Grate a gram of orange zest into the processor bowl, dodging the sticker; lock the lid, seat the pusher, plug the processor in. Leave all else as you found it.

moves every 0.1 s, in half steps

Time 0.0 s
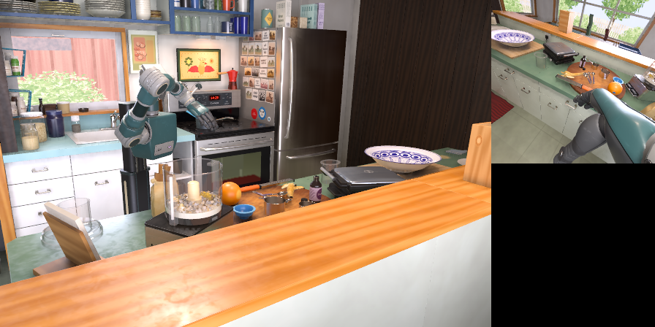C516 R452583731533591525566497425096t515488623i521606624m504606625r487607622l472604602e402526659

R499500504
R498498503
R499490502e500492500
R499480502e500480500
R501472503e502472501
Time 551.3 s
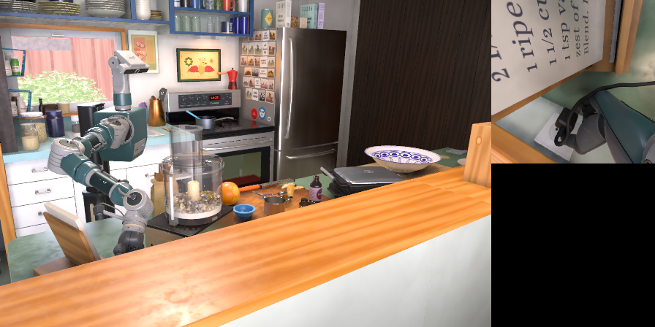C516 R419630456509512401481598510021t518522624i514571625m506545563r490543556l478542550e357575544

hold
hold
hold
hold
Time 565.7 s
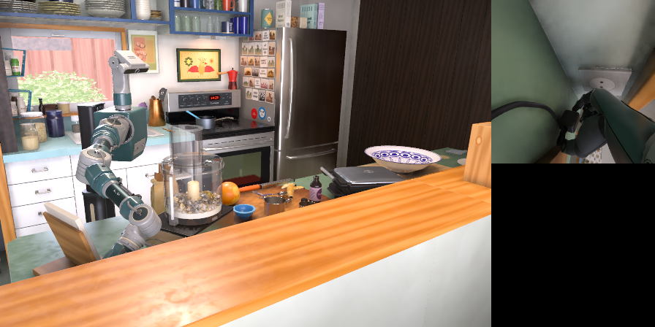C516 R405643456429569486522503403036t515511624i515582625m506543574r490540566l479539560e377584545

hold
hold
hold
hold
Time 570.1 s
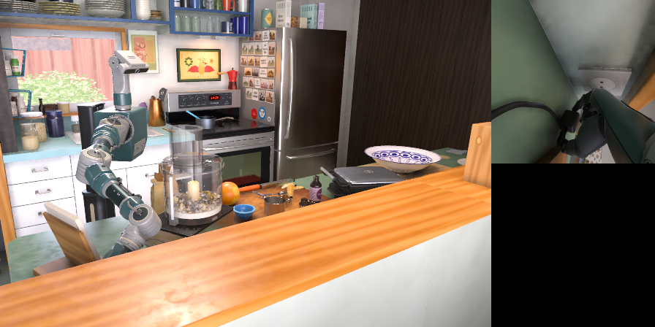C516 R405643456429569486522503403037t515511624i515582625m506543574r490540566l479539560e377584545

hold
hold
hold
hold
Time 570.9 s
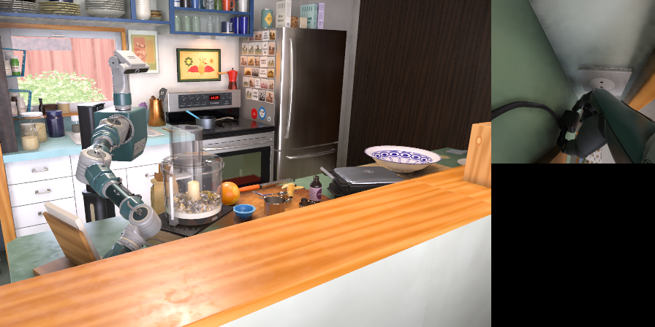C516 R405643456429569486522503403036t515511624i515582625m506543574r490540566l479539560e377584545

hold
hold
hold
hold
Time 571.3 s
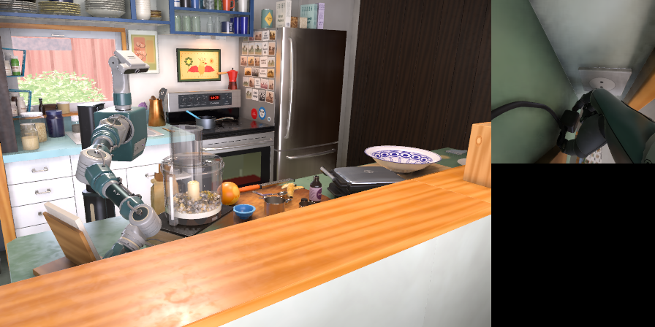C516 R405643456429569486522503403036t515511624i515582625m506543574r490540566l479539560e377584545

hold
hold
hold
hold
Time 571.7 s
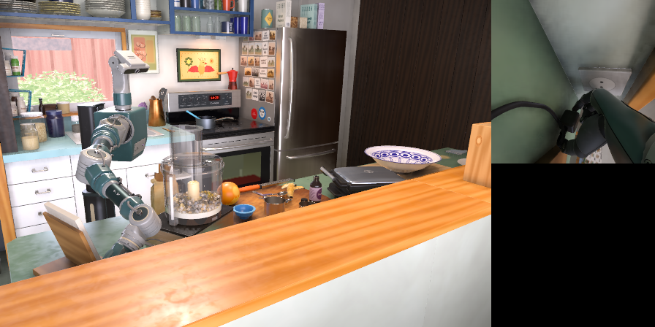C516 R405643456429569486522503403036t515511624i515582625m506543574r490540566l479539560e377584545

hold
hold
hold
hold
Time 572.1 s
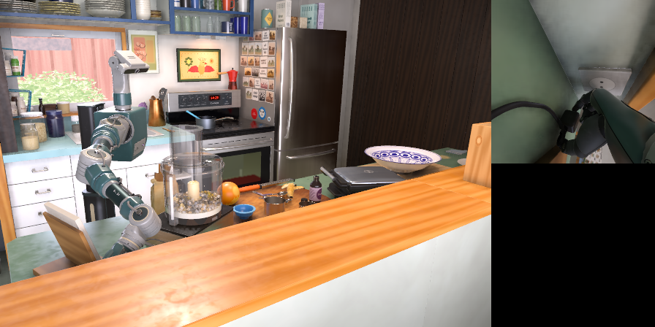C516 R405643456429569486522503403036t515511624i515582625m506543574r490540566l479539560e377584545

Rt501499500
hold
hold
Rt502500500
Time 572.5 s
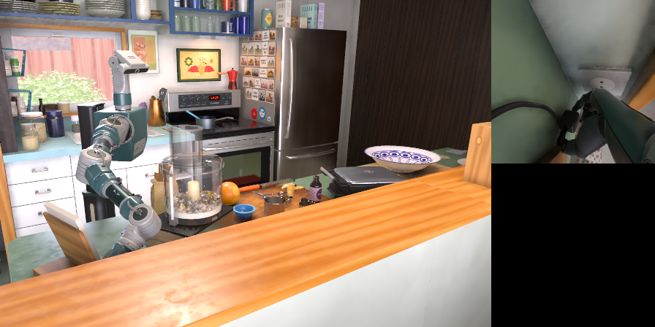C516 R405643456429569486522503403037t515511624i515582625m506543574r490540566l479539560e377584545

hold
hold
hold
hold
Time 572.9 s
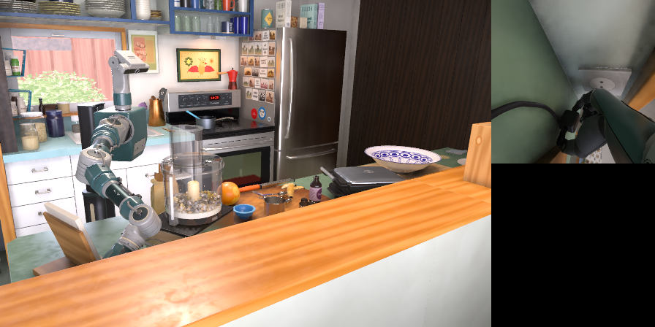C516 R405643456429569486522503403036t516511624i515582625m506543574r490540566l479539560e377584545

Rt501499500
hold
hold
hold
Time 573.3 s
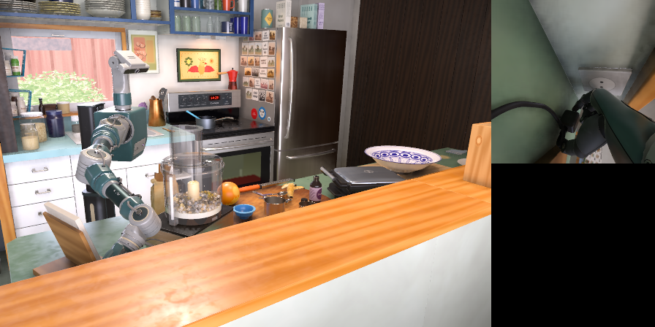C516 R405643456429569486522503403037t516511624i515582625m506543574r490540566l479539560e377584545

hold
hold
hold
hold
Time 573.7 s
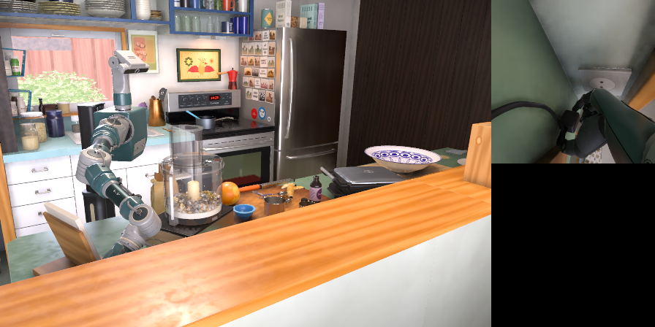C516 R405643456429569486522503403037t516511624i515582625m506543574r490540566l479539560e377584545

hold
hold
R498482503499502494500t501497500i500502500
R498464503499504487500
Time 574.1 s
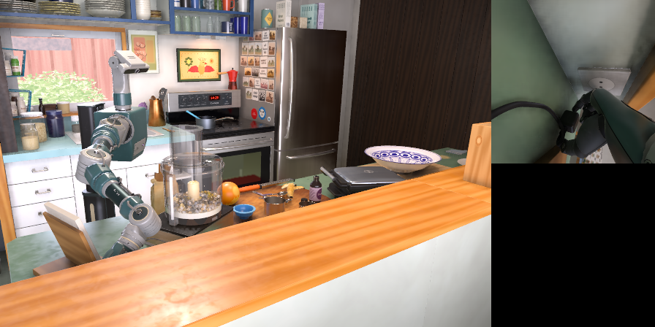C516 R405641456430570486522503402037t516510624i515583626m506543574r490540566l479539560e376583545

R498452511499504476500t500498500i500502500
R499446519499506468500t499500500
R504446522500508464500
R515450524500508464500
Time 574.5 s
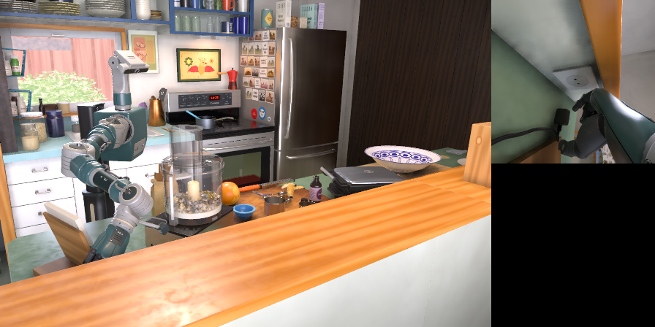C516 R406631459447584488517498402040t515509624i515584626m506543574r490540566l479539560e365577544

R518452527500508464500
R518450527500510464500t500501500
R517442525500510464500i500499500
R517434525500508464500t500503500i500498500
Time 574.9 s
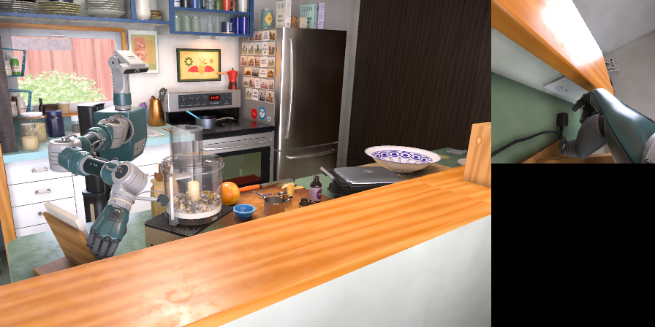C516 R412621464470595491510493401039t515510624i515584626m506543574r490540566l479539560e356574544

R516416523498506467500t500504500i500497500
R513402521496504473500t500510500i501491500m500500498r500500498l500501498
R509396518493504481500t500503500i500497500m500500501r500500501l500501500
R507394514493502486500t500507499i501492499m500500499r500500499l500500499
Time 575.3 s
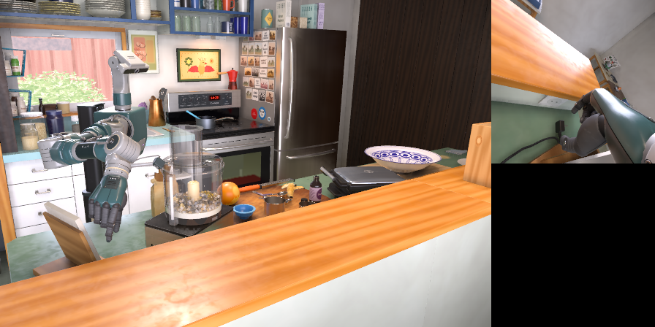C516 R415604467489599489505489401030t515516624i515578626m506543573r490540565l479539559e350572544

R508394517492500490500t500499500i500499500m500500501r500500501l500499501
R508396524491496492500t500503500i500495500
R510400535491492496500t501512498i501487498m500500498r500501498l500500499
R512404544488488499500t500504500i500496500m500500501r500500501l500501500
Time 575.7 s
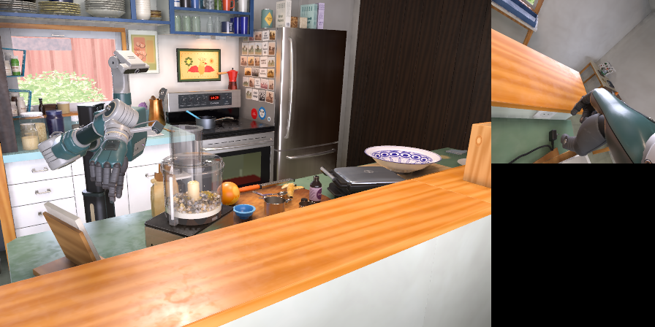C516 R418579472497598482506482402021t516521624i516571625m506543573r490540565l479539559e353571544

R514408555486482503500t499503500i499499500r500500501
R516414563484478506500t499501500i499499500m500500501r500500501
R516420570482474509500t499499501i499499501m500501500
R515424575482472512500t500503501i500497501l500499500
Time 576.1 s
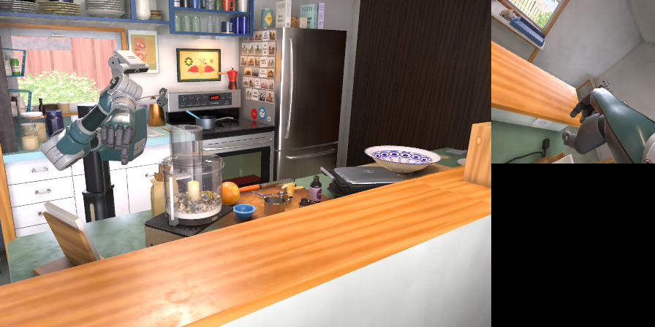C516 R422560485497595470522471407016t515525624i515568625m506543574r490540566l478540559e355571544

R516426578482472512500i500496500
R520430578482470512500t500505500i500493500m500500501
R522440579484470516500t500506500i500494500
R522448579486470517500t500505500i501494500e535492502
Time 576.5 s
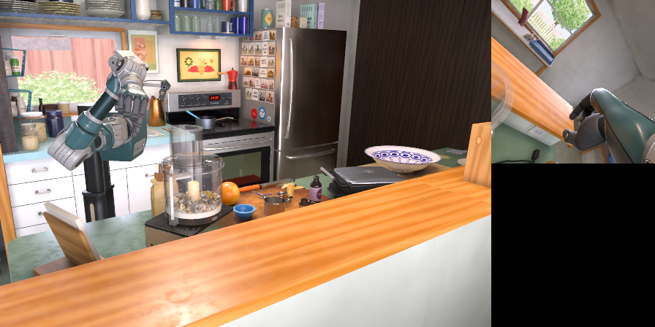C516 R426546499496591458542463417011t515528625i515563626m506544574r490540566l478539559e362571544

R523458580489472519500t500505500e534486503
R526468580491472521500t500505500i501496500
R527478578492472523500t500505500i500497500
R528486577493474524500t501507498i501492498m500500499
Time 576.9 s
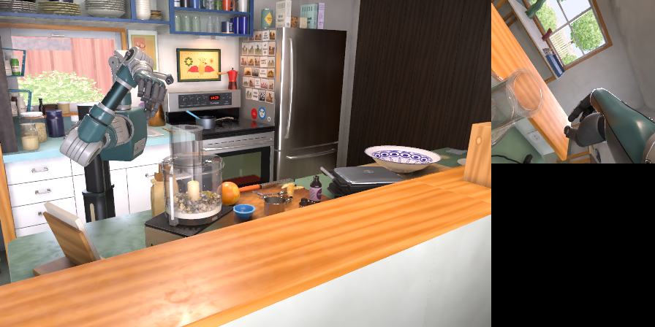C516 R432537517492585449567467434000t515535625i516557626m506544574r490540566l478539559e371567544

R528494569494476523500t501516495i502483494m500500497r500500497l501501498e520472506
R524500562498480521500t499504500i500496500m499500500r500500501l501500500e492460504
R519504558498482521500t499501501m500500501r500500501e485458504
R524510564498478525500t500502501i500499501e497456508
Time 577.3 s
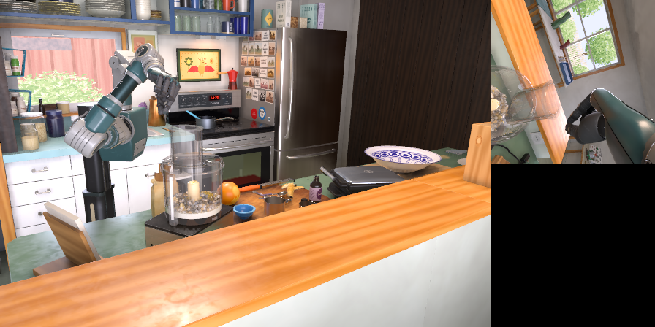C516 R437537529487582445580476446000t515540624i517552625m506543573r490540565l479539559e373560545

R532516572498476528500t501504499i501495499e505454511
R533520573500478529500t502514495i503485495m500500498r500500498l500501498e511456512
R532524572502480530500t502521491i504479491m500500497r500500497l500500497e517458514
R533528570502480530500t503529486i505472485m500500497l501500497e523462516
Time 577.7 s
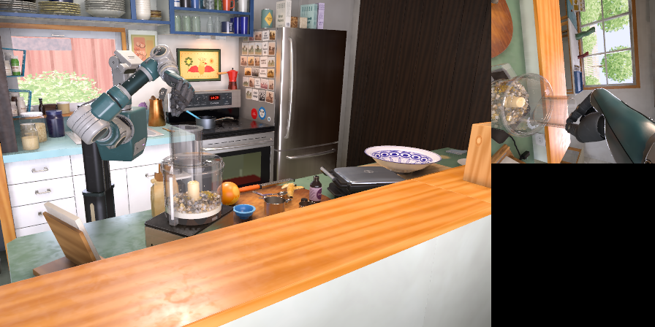C516 R445541546479577441592496462000t515541624i518550625m506544572r490540564l479539558e376549548

R531530569502480530500t503526488i504474487m500500497r500500497l501500497e529466517
R531530569502480530500m500500497r500500497e533468519
R532532567501478532500t505524490i504477489m500500497l500500498e536470522
R531534566501478532500t504512496i502490496m500500497r499501497l500501498e534466525
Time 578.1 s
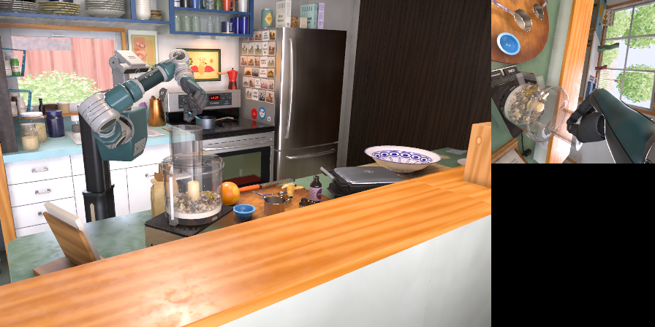C516 R453547560470571437595519477000t512542624i517549625m506544569r491540561l479539555e384541553

R530538563502480530500t503509498i501493498r499501499l500501499e529460529
R526540558502480530500t503511497i501492497m500500501r500501501l500501501e525458531
R525544553500480529500t504524491i503478490m500500501r500501500l500500501e529468529
R524548547500480529500t502503499i500499500m500500501r500500501l500500501e537482524
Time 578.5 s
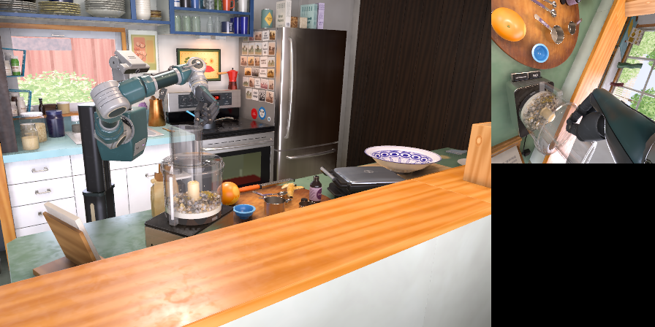C516 R459556573465564431591541491000t513541625i517549625m506544568r490541560l479540554e391532560

R522554543502480530500i499501500m500500503r500500502l500499502e542496520
R519560537502480530500m500500504r500499504l500499503e541506518
R516564530502480530500t503518494i502486494m500500503r500500502
R513572521501480532500t502507498i500497499m500500501
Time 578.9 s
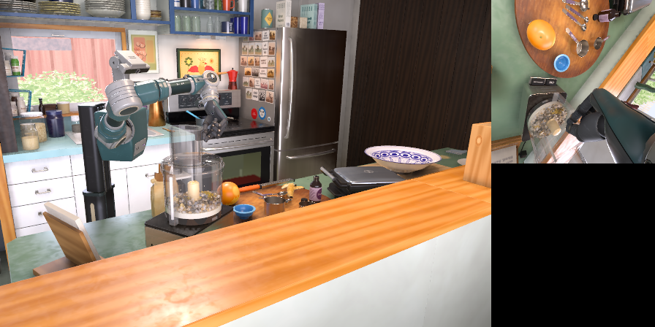C516 R464569580461555426579561505000t513540625i517549625m506544571r490541563l478539557e400532565

R508580510501480532500t502503500i500501501m500500501r500500501l501500501
R504590498500480529500m500500502r500500502l501500501e526530498
R499598490500480529500t505528488i505475488m500500499r500500499l500500499e522536493
R497602483500480529500t504522492i503481492m500500497r500500497l500500497e522540493
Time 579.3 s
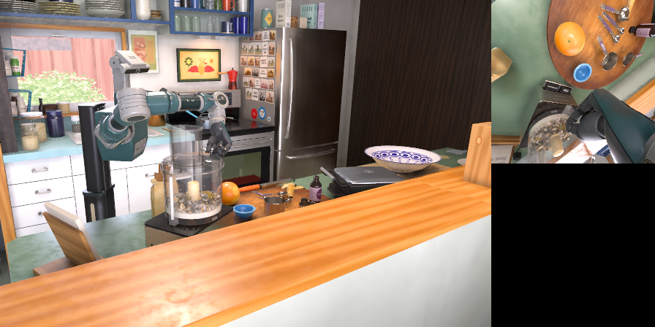C516 R466586580461547421563576514000t513540625i517551625m506544573r490541564l479539558e407539565

R496602481501480527500t503511496i501492497e521548490
R496598481502482526500t504506498i500496498l500501499e519552489
R493592481500486522500t504512496i501490496r500500501e517546492
R492580483500490514500t506528488i505474487m500500498r500501499l500501499e510538492
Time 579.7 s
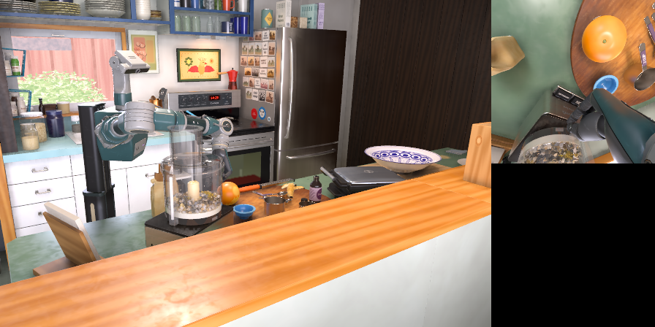C516 R465610575463539415541588522000t512542625i517551625m506544570r490541561l478540555e411549564

R494570484500494507500t506531485i506470484m500500497r500501497l501501498e508528496
R493562486t506527488i505474487m500500497e501528491
R493548488t507520492i503480491m500500497r499501497l500501498e500522493
R494524494t507493503i498510504m500500499r499500500l500499500
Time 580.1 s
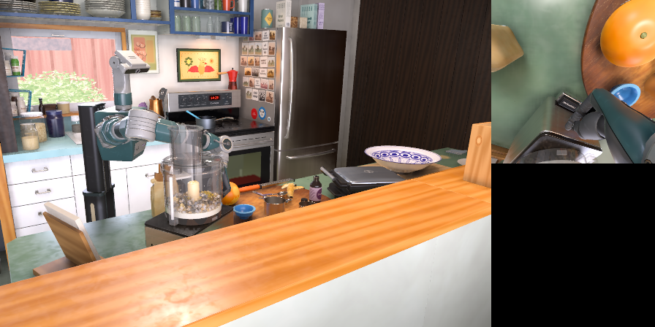C516 R464624571464537414538590523000t508551621i519539621m506544566r490542559l479541553e412554562

Rm500499503r500499503l500499503
R498498503t507493503m500499505r500499505l501498504
Rm500500506r500499505l500499504
Rt510522489i504481489m500500501r500500501l500500501
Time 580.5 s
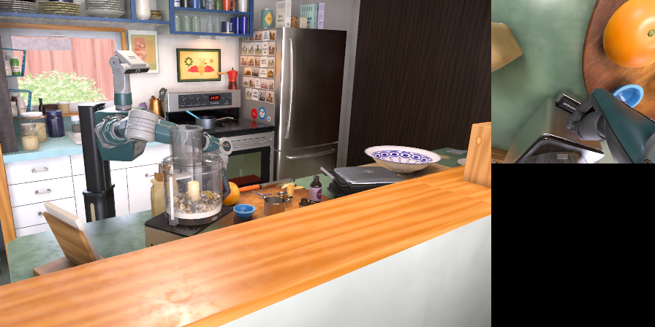C516 R464625570464537414538590523000t507548622i518543623m506544571r490541563l479539557e412554562

Rt510523489m500500497r500500497l500501498
Rt510522489i504482489m500500497r500500497
Rt507492504i498513505r500501498
Rm500499501r500500502l501500501
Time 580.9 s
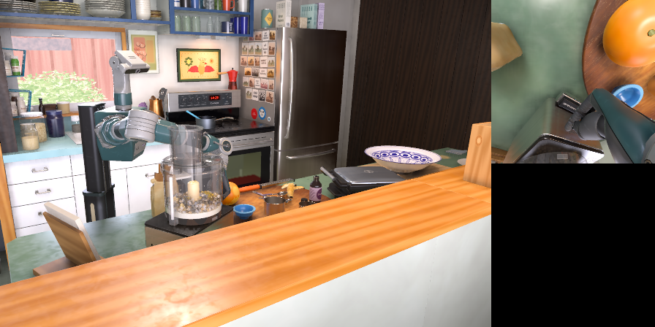C516 R464625570464537414538590523000t508551621i519539621m506544570r490541561l478540555e412554562

Rt509521489i503484490m500499498r500501499l500500499
Rm500500497r500501497l500501498
Rt510522489r500500497
Rt509519491m500500497r500501497l501501498
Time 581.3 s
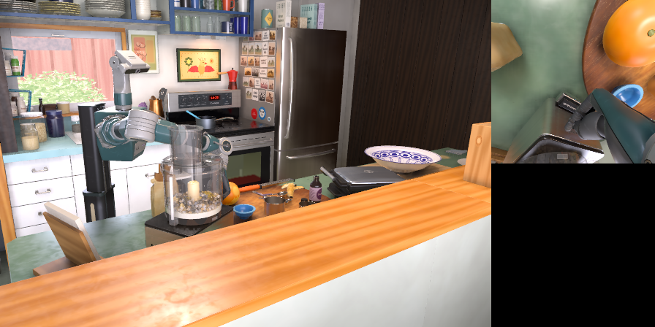C516 R464625570464537414538590523000t509553620i519537620m506545568r490542559l478541554e412554562

Ri503487492m500500497l500501498
Rm500500497r500501498
Rm500500497l500500499
Rt507490504i498513505m500498500r500499502l501499502
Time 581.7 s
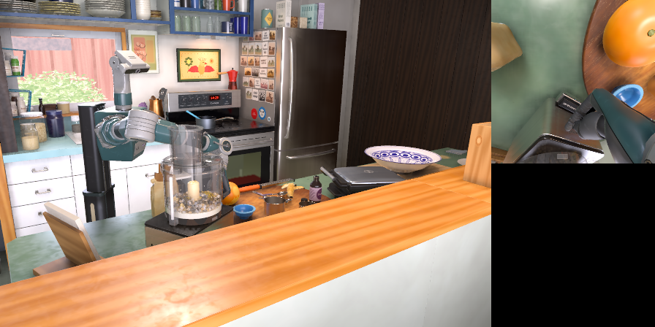C516 R464625570464537414538590523000t508553620i519537620m506546567r490542557l478542552e412554562

Rm500497503r500498505l501498504
Rt510520490i504484490m500498504r500499506l501498505
Rt510522489m500499500r500500501l500500501
Rm500500497r500501497l500501498
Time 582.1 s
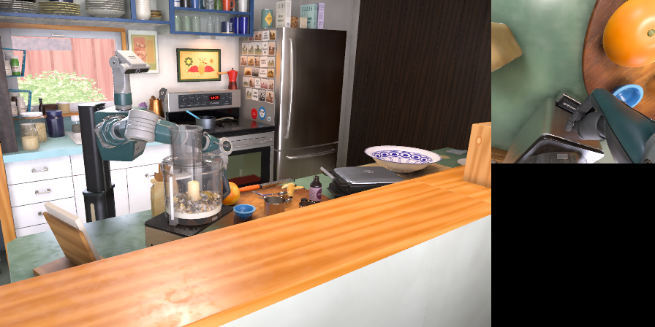C516 R464625570464537414538590523000t509552620i519537620m506544569r490541562l479540556e412554562

Ri503487492m500500497r500500497
Rm500500497r500501497l500501498
Rt509518491m500500497l500501498
Rt506490505i497514506m500499500r499500501l500500501
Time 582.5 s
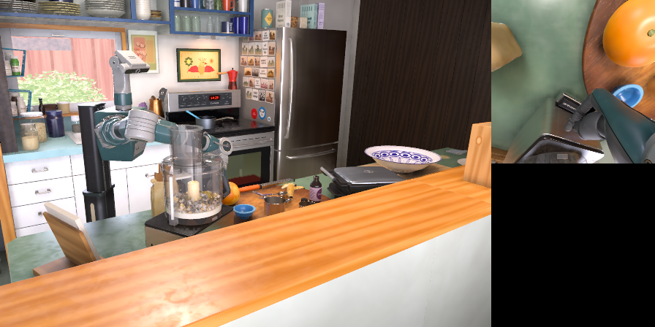C516 R464625570464537414538590523000t509553620i519537620m506545567r490542558l478541553e412554562

Rm500498503r500499504l501498503
R496498495t507492504m500498505r500499506l501498505
R490498479m500499505r500499505l500499504
R487500472m500500505l500500503
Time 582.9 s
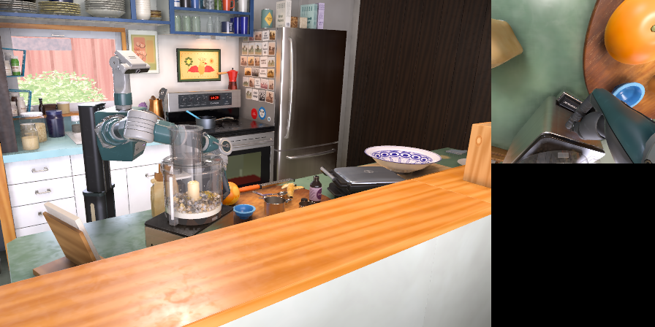C516 R464625569464537414538590523000t507548622i518543623m506544569r490541563l479539557e411555561

R489500476r500500502l500500502
R494498484500500500500
R492500483m500500502r500500501
R492500480e487518487
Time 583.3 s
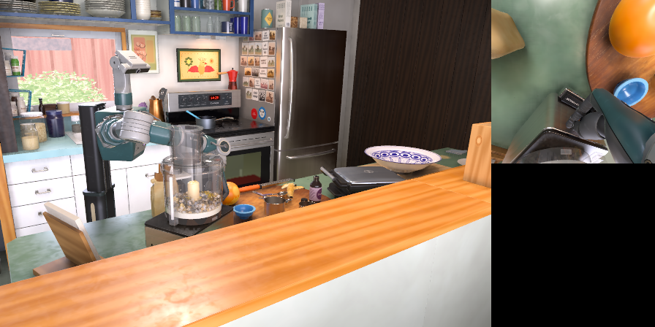C516 R463625566465538414538589524000t507550621i518544623m506544573r490541565l479539559e408555559

R491500474e486520486
R488502471e486514488
R488502468i499506502
R487502462
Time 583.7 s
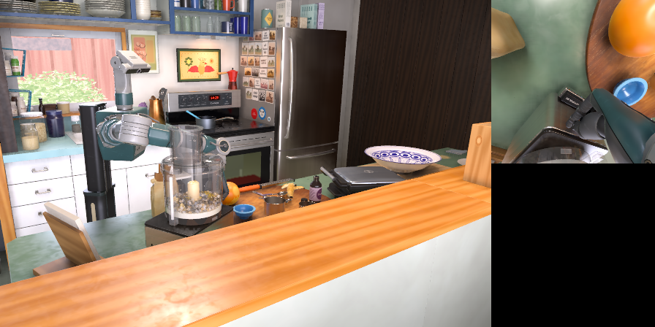C516 R463624566465539415538589525000t507551621i518545623m506544573r490540566l479539559e407558558

R484502458
R484504456
hold
hold
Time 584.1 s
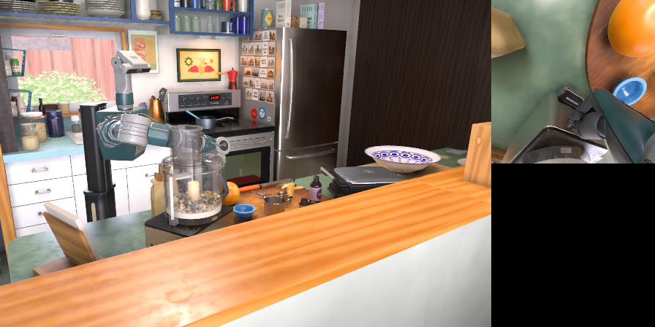C516 R463624566466539415538589526000t508551621i518546624m506544573r490540566l479539559e406558557

hold
hold
hold
hold
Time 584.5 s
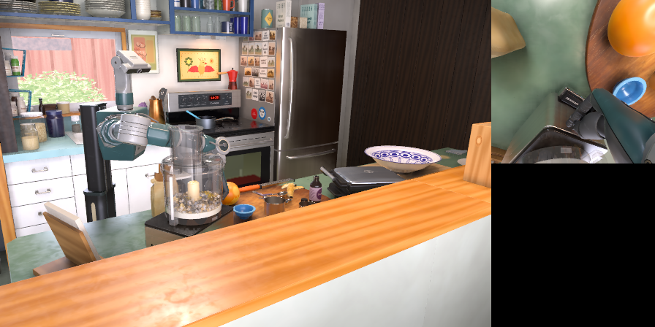C516 R463624566466540415538589526000t508551621i518546624m506544573r490540566l479539559e406558557

hold
hold
hold
hold
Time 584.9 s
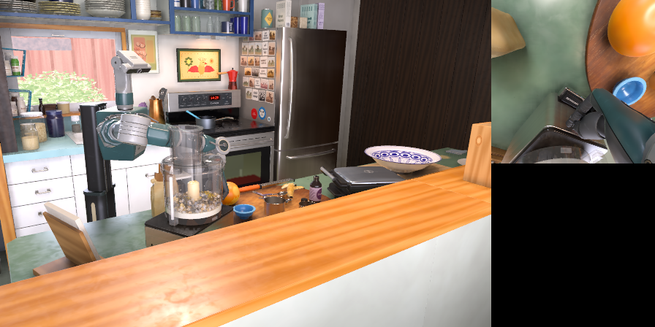C516 R463624566466540415538589526000t508551621i518546624m506544573r490540566l479539559e406558557

hold
hold
hold
hold
